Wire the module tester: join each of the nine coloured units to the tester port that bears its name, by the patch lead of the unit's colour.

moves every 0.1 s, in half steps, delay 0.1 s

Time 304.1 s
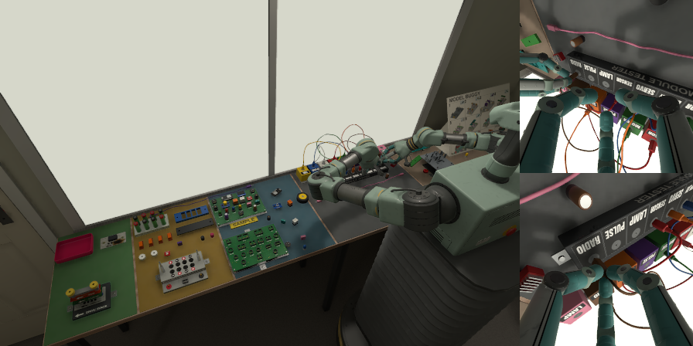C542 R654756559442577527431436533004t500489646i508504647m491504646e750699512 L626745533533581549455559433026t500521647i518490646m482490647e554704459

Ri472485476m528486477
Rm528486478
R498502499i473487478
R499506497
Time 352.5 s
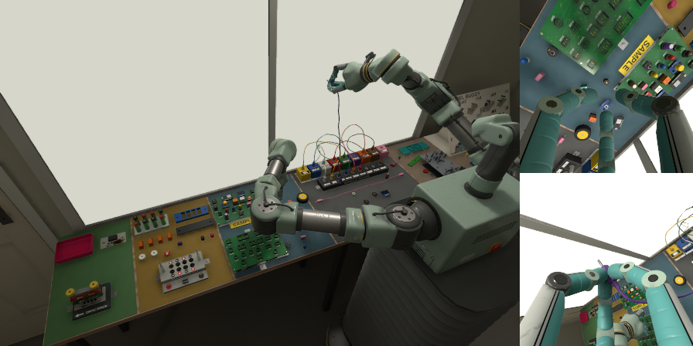C542 R561622503451553569531585457004t500493643i512504645m490504645e643628485 L507723464483598500402483498026t500521647i518490646m482490647e501671395

hold
hold
hold
hold
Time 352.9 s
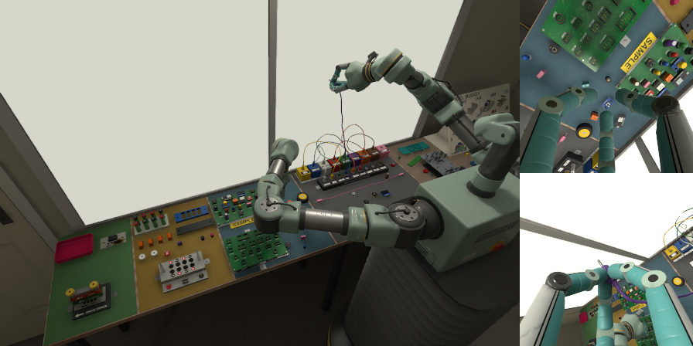C542 R562622503451553569531585457004t500493643i512504645m490504645e645628486 L507723465483599500402483498026t500521647i518490646m482490647e504671396

hold
hold
hold
hold
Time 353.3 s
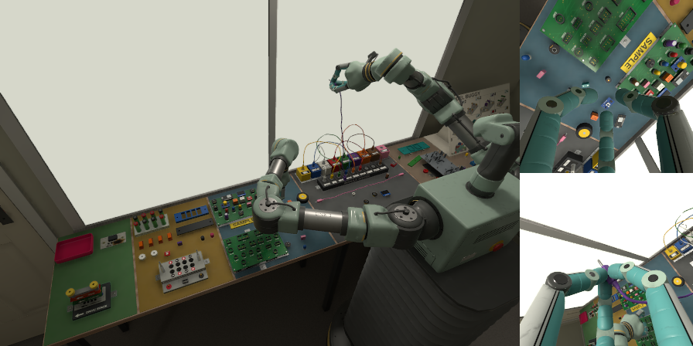C542 R562621503451553569531585457004t500493643i512504645m490504645e646628486 L508723465483598500402483498026t500521647i518490646m482490647e503670396

hold
hold
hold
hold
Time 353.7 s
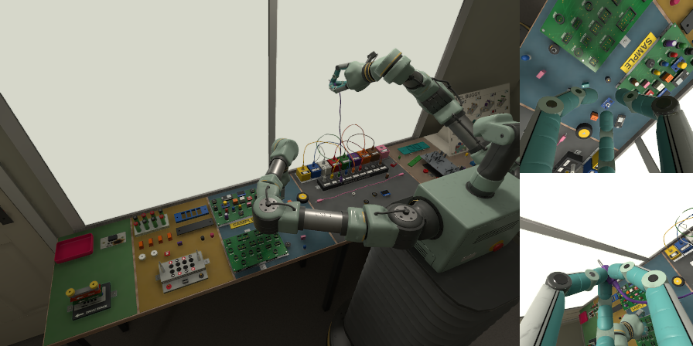C542 R562622503451553569531585457004t500493643i512504645m490504645e645628486 L507723465483599500401483498026t500521647i518490646m482490647e504671396

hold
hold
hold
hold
